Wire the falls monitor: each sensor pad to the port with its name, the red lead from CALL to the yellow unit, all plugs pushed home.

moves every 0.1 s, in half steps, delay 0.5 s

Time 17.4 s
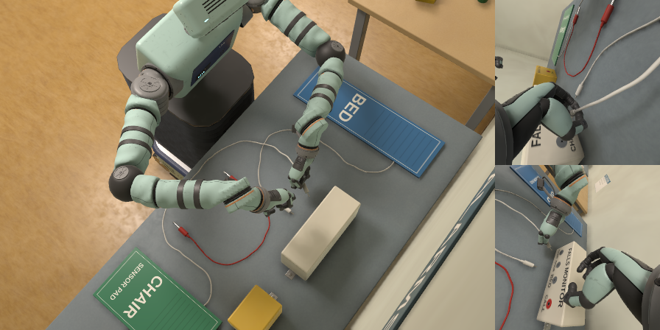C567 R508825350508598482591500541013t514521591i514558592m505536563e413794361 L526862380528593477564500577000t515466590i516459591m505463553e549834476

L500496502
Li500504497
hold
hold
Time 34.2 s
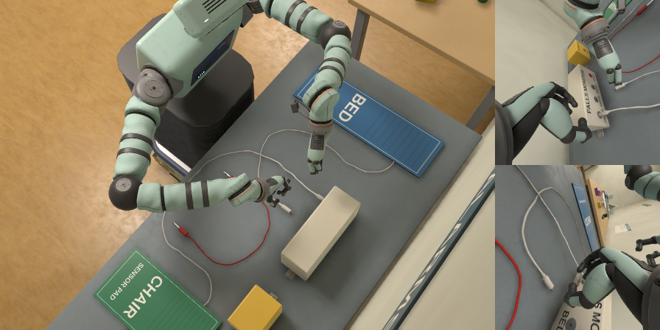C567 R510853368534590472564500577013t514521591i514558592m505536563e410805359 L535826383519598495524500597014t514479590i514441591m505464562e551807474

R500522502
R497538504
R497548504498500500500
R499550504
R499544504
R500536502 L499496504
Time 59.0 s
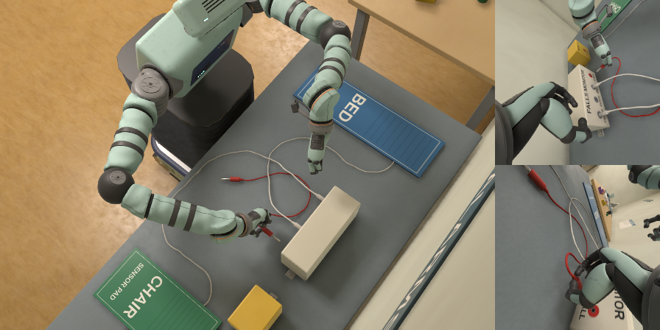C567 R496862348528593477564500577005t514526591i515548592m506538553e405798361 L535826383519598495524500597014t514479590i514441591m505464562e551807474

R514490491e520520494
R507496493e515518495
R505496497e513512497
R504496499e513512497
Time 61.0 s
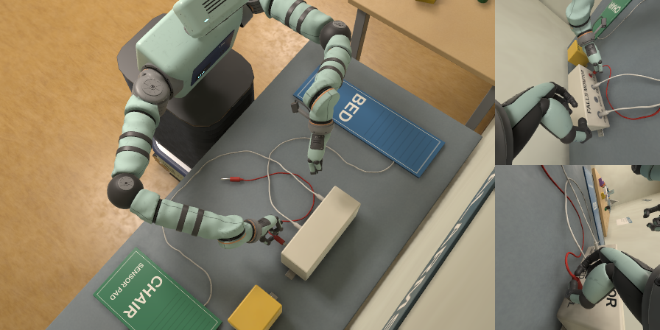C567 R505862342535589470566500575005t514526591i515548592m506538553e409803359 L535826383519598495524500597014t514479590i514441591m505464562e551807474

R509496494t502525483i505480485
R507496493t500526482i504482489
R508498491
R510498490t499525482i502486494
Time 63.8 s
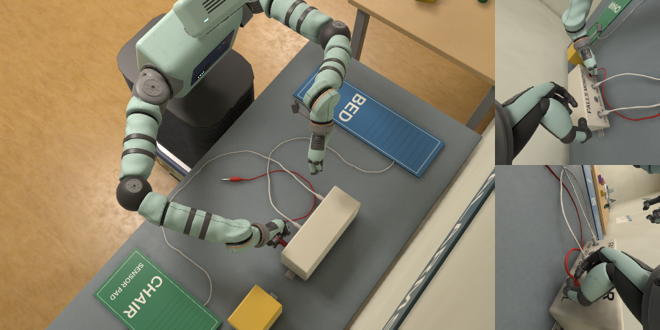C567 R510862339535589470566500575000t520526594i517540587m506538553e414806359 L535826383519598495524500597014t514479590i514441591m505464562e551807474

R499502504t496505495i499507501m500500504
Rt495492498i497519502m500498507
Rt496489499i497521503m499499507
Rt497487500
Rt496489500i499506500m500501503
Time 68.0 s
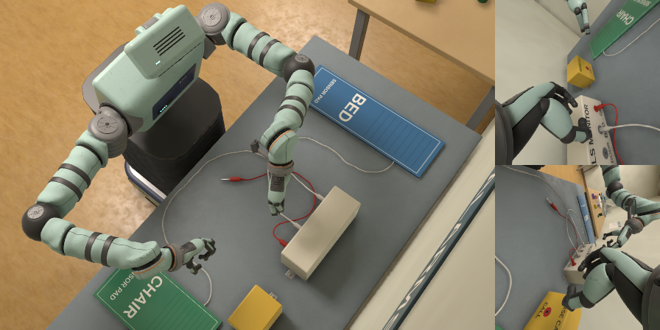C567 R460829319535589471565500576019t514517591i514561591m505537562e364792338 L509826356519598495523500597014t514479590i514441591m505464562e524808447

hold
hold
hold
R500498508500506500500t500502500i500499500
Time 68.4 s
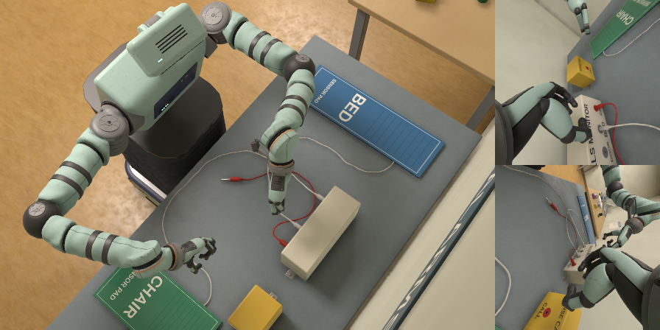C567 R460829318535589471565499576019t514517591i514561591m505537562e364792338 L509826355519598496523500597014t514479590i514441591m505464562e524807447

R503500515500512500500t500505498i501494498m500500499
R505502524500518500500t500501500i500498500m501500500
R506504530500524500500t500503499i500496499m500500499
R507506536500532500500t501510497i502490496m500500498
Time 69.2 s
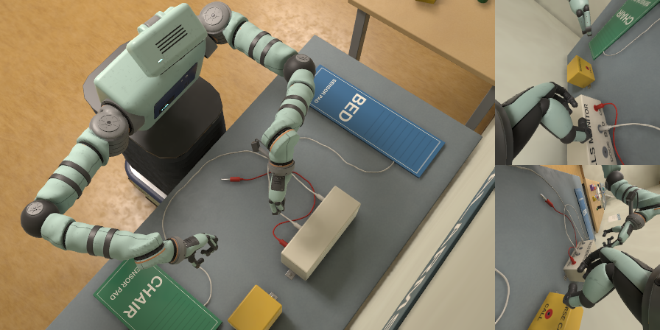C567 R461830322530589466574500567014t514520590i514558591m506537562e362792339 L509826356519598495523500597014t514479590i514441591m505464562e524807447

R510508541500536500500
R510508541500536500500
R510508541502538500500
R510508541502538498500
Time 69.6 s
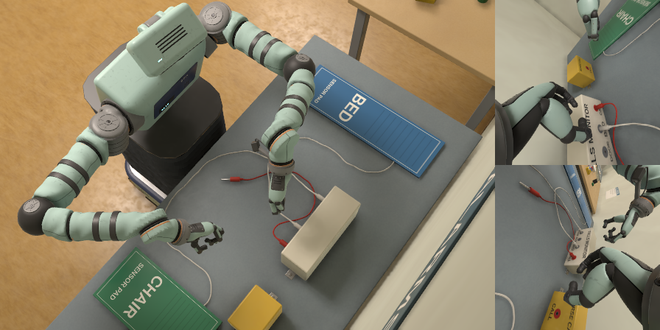C567 R463833330520589459590500544012t514522590i514557591m505537562e361791340 L509826356519598496523500597014t514479590i514441591m505464562e524807447

R512508541500538498500
R512508539500538500500
R510508539500536500500e571490490
R510508541500536500500
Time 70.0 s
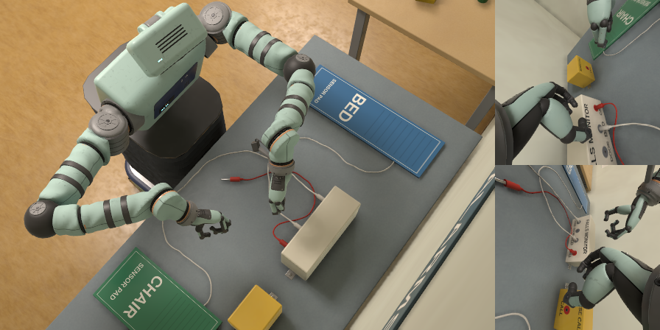C567 R465836339508589456598500518013t514521590i514558592m505537562e367791337 L509826356519598496523500597014t514479590i514441591m505464562e524807447

R510508541500538500500
R510510541502538500500
R510508539502538500500
R510508539500538500500
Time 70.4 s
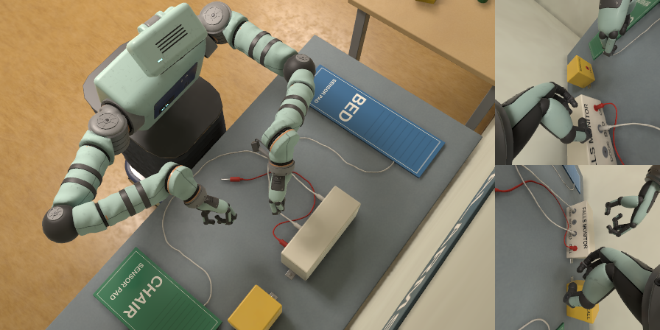C567 R467838347496589455599500490013t514521590i514558592m505537562e380790334 L509826356519598496523500597014t514479590i514441591m505464562e524807447

R510508541500536498500
R510508541500536498500
R510508539500538500500
R510508539500538500500
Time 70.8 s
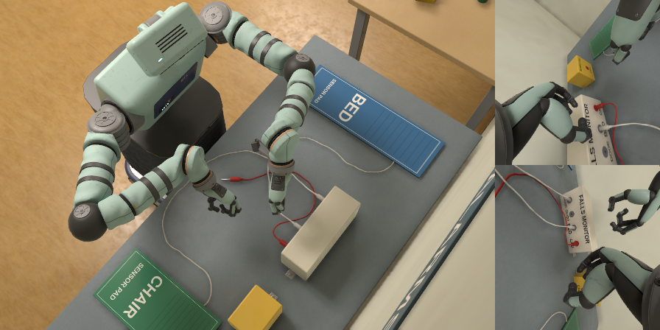C567 R469841355483590459593500462013t514521590i514558592m505537562e398786335 L509826356519598496523500597014t514479590i514441591m505464562e524807447

R508508538500536500500
R508508538502536498500
R508508538502536498500
R508510538500536500500
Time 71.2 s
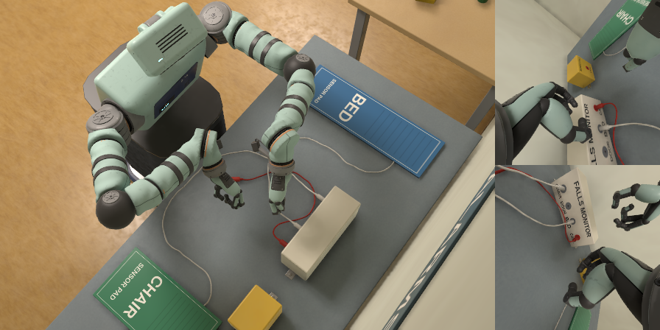C567 R471844363473590465579500438013t514521590i514558592m505537562e416779342 L509826356519598496523500597014t514479590i514441591m505464562e524807447

R508510538500536500500
R509508537500536500500
R509508537500536500500
R509508537500536498500e536486561
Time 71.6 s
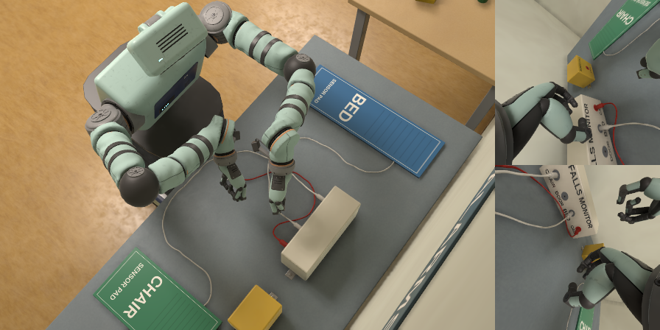C567 R473846371465590474559500419013t514521590i514558592m505537562e429772353 L509826356519598496523500597014t514479590i514441591m505464562e524807447

R509508537500536498500e531482566
R507506534502534500500e528488561
R506506530502530500500
R503506525500524498500
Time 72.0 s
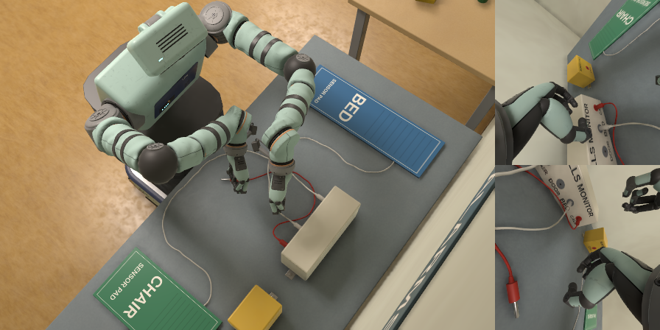C567 R475849380458590485534500406013t514521590i514558592m505537562e439769366 L509826356519598495523500597014t514479590i514441591m505464562e524807447

R502504519500518498500
R501500513500512500500
R500500508500508500500
hold
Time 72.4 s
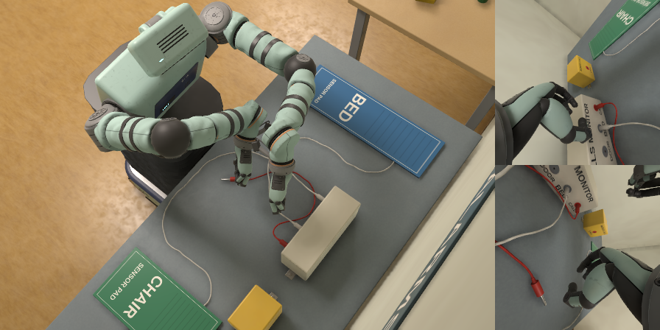C567 R477851387456590496508500400013t514521590i514558592m505537562e446765379 L509825356519598495523500597014t514479590i514441591m505464562e524807447

R497498504500502500500
R498496502
hold
hold
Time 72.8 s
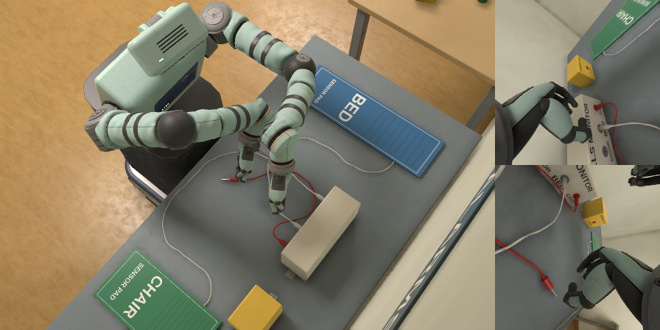C567 R478852390456590501498500400013t514521590i514558592m505537562e448766383 L509826356519598495523500597014t514479590i514441591m505464562e524807447

hold
hold
hold
R496498499
hold
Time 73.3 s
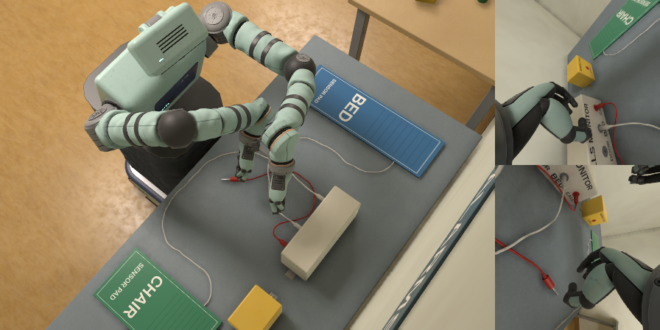C567 R478852391456590501497500400013t514521590i514558592m505537562e448766383 L509826356519598495523500597014t514479590i514441591m505464562e524807447

R498498500
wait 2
R498510502
R498524502
R500540500
R500550500500498500500
R500550500
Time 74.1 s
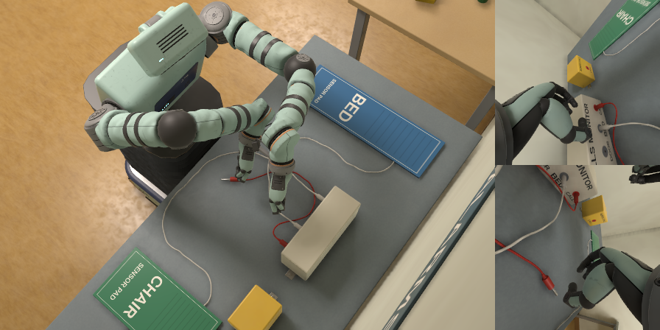C567 R478852390456590501497500400013t514521590i514558592m505537562e448766383 L509826356519598495523500597014t514479590i514441591m505464562e524807447

R498544502e521544488
R498536502e517540487
R498530502e511526494
R498520502
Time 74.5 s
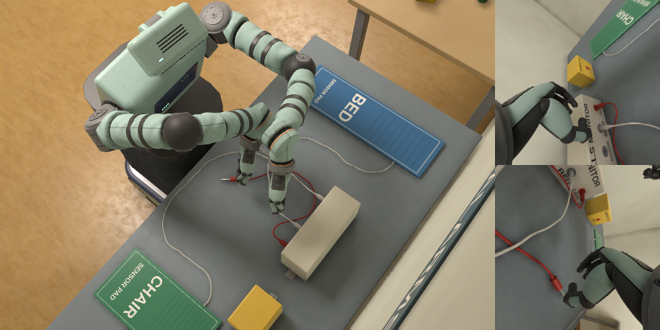C567 R478861390456590501498500400013t514521590i514558592m505537562e452772382 L509826356519598495523500597014t514479590i514441591m505464562e524807447

R500510502
R498506500
R498500500
hold
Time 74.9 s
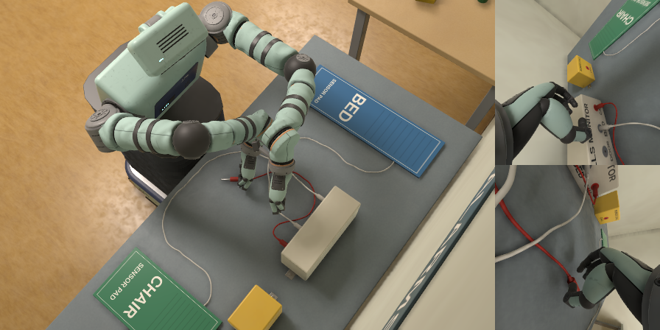C567 R478870390456590501498500400013t514521590i514558592m505537562e455779381 L509826356519598495523500597014t514479590i514441591m505464562e524807447

hold
R498494500t501505500i501495500
R498492500
R498492502i500495500
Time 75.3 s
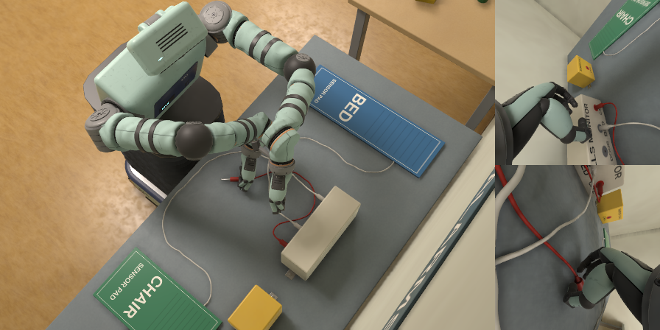C567 R478872390456590501498500400013t514521590i514557591m505537562e456780381 L509826356519598495523500597014t514479590i514441591m505464562e524807447

Ri500495500
Rt500501500i500495500
Rt500502500i501495500
Rt500502500i501495500
Rt500503500i501495500
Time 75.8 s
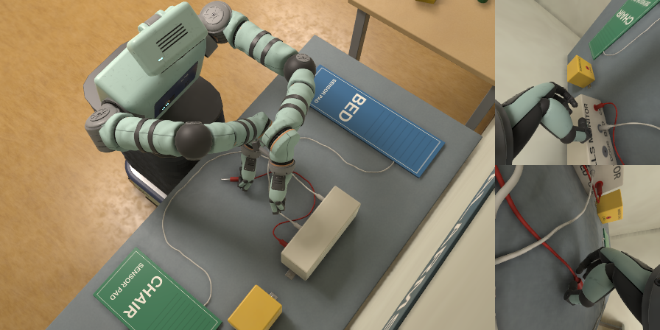C567 R478871390456590501498500400007t515525590i515553591m505537562e455779381 L509826356519598495523500597014t514479590i514441591m505464562e524807447

Rt500504500i501495500
Rt500504500
Rt500502499i500498499
R498496500t501507496i501493495m500500498 L496496499
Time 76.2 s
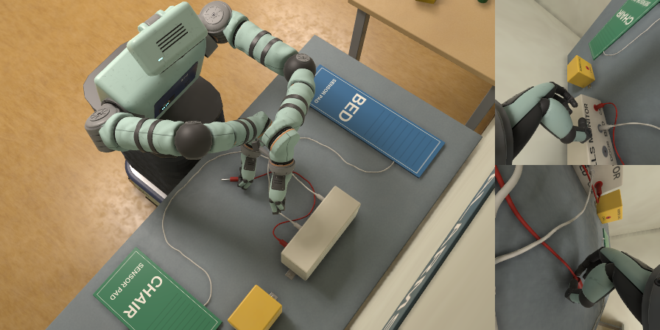C567 R478871390456590501498500400002t515527590i516547592m505537562e455779381 L509826356519598495523500597014t514479590i514441591m505464562e524807447

R498482500t501511494i502489492m500500497 L490496490
R498466500t501512493i502488491 L481498476
R496444497500496498500t501508496i501491495m500500497 L466496456
R494432491500490500500t501505498i501494497 L455496442
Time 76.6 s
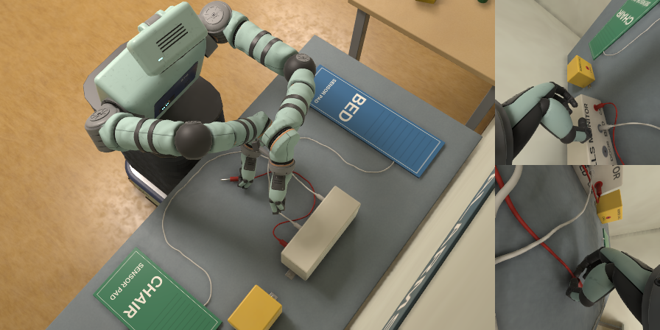C567 R478871390456590501498500400000t515529591i516544593m505537562e455779381 L509826356519598495523500597014t514479590i514441591m505464562e524807447

R492444480500478500500m500500497e469470473 L448496434500502498500
R488466469500468500500e469486455 L448496434
R489482463500464498500t501507497i501493495m500500497 L457498442
R490492461500464498500t501508496i501492494 L467496454
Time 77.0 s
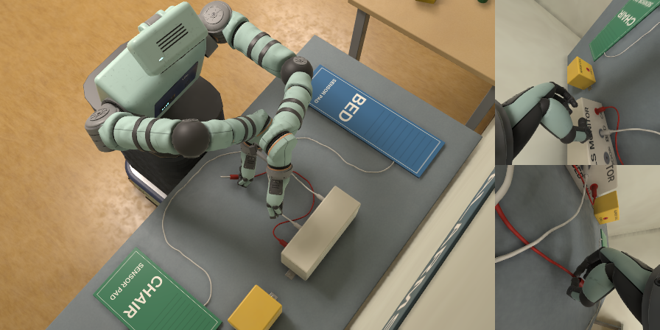C567 R478864390457590500499500400000t514531590i516543592m505537559e453774381 L505825350519598496523500597014t514479590i514441591m505464562e519806442

R489496463500464500500t501509496i501491494m500500498 L477496473
R489496465500464500500t501510495i500490493m500501498 L486496487
R489498465498464500500t502511494i501489492 L493496494
R487498465498464498500i502488492
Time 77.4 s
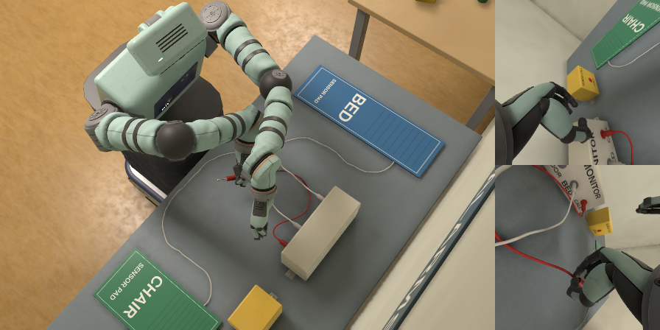C567 R477856383458591492520500402000t515530590i517544592m505537556e445768374 L495825336519598496524499597014t514479590i514441591m505464562e503802430

R487498465500464498500e452524435 L500498502
R489496465500464500500e447530432
R489496463500464500500 L497496504
R487498463500464498500
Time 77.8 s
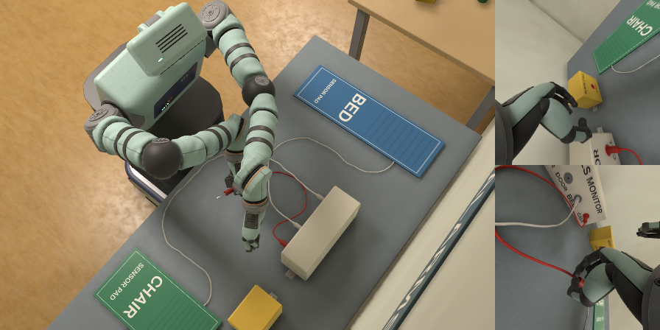C567 R474856374463591481546500411000t514531590i516543592m505538553e437769363 L492825331519598496524499597014t514479590i514441591m505464562e494800426

R487498465500464498500
R487496465500462500500
R487496465500462500500
R489498463500464498500
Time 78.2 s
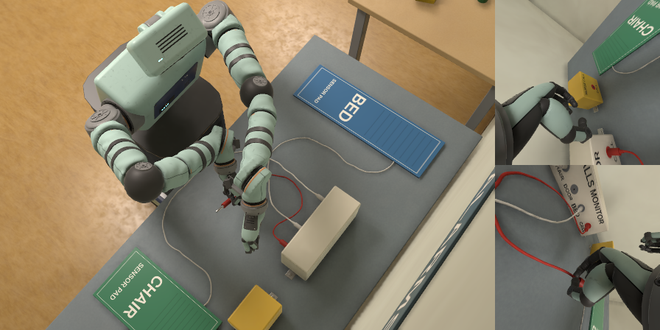C567 R472856366470591472569500428000t514531590i516543592m505538553e426775350 L492825331520598496524500597014t514479590i514441591m505464562e494800426

R489498463500464498500
R487496465500464500500
R487496463500464500500
R489496463500464500500
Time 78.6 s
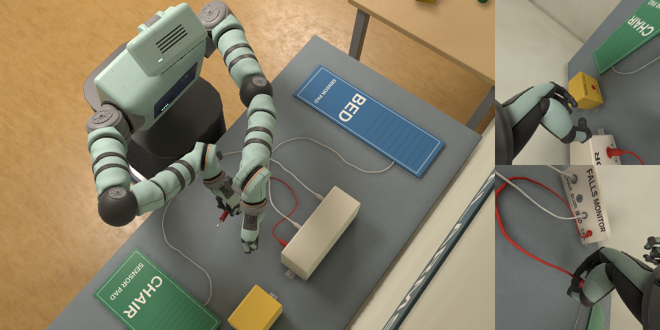C567 R469856357480592465587500450000t514531590i516543592m505538553e408782339 L492825331520598496524500597014t514479590i514441591m505464562e494800426

R489496463500462500500
R487498463502462500500
R487498463502464500500
R487496463502464500500
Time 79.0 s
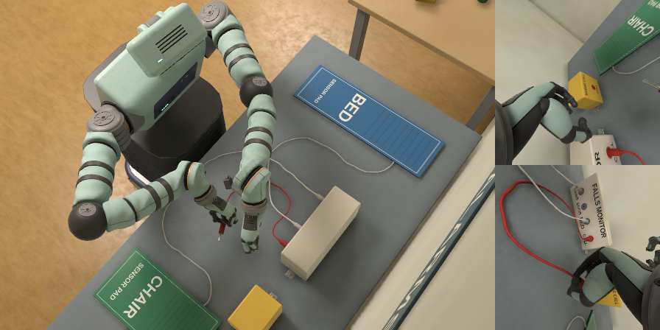C567 R467856348490592462597500476000t514531590i516543592m505538553e389787334 L492825331520598496524500597014t514479590i514441591m505464562e494800426

R489496463500462500500
R489498463500462500500
R487498463500462500500
R487496463500464500500
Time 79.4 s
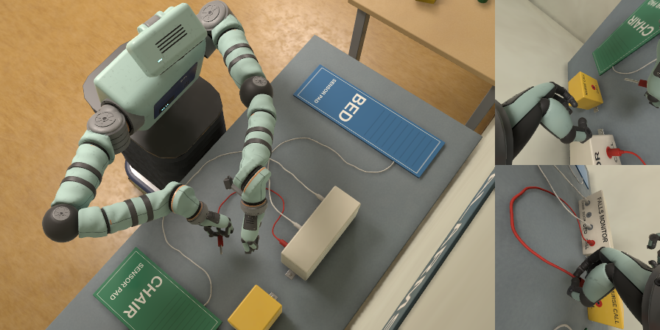C567 R465856339501592462600500503000t514531590i516543592m505538553e374790336 L492825331520598496524499597014t514479590i514441591m505464562e494800426

R490496461500464500500
R490496461500462502500
R490498461500462502500
R494498462500462500500
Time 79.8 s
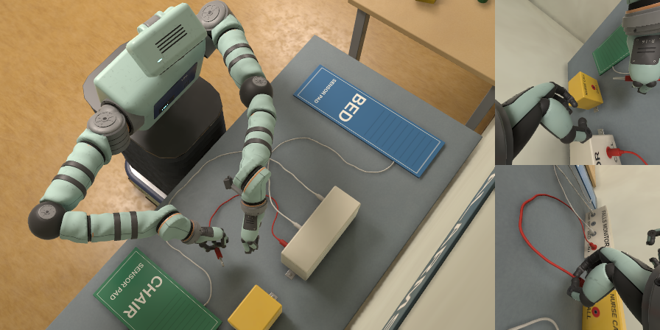C567 R463857330512593464595500531000t514531590i516543592m505538553e367791338 L492825331520598496524499597014t514479590i514441591m505464562e494800426

R497502463500464500500
R501508465500470500500
R506514469500476500500
R512516470500482500500
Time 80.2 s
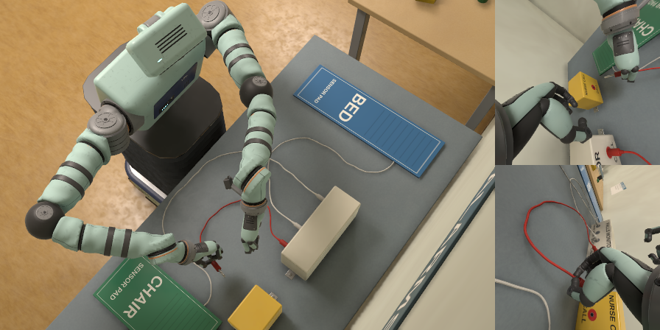C567 R460857321520593469583500556000t514531590i516543592m505538553e366793337 L492825331520598496524499597014t514479590i514441591m505464562e494800426

R512516480500490500500
R508510489
R505504497498500500500t501510495i502490493
R502500500t501506498i501493496m500500499
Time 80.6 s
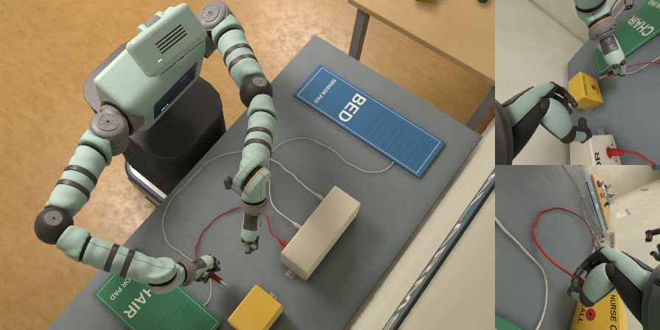C567 R461859313527593476568500573000t514531590i516543592m505538553e372796335 L492825331520598496524499597014t514479590i514441591m505464562e494800426

R502498502t501505498i501494496e507510493
Re505512495
hold
hold
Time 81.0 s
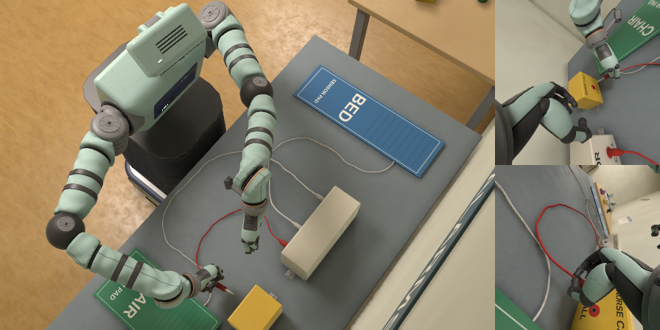C567 R463862309528593477564499576000t514531590i516543592m505538553e376799333 L492825331520598496524499597014t514479590i514441591m505464562e494800426

hold
R499496504500498500500
hold
hold
